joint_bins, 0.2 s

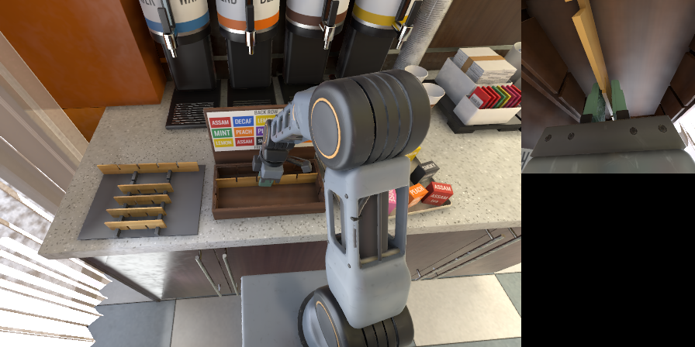R joints -12 24 118 16 37 -91, 450 116 33, 0 17 -99, -100 0 0, 14. Torso joints 496. Base. Head -4 53. Camera 14 161 645, 60 -4 -80, -7 -100 0

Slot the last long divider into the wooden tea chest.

128 127 128 128 129 128 38 128 128 128 128 128 128
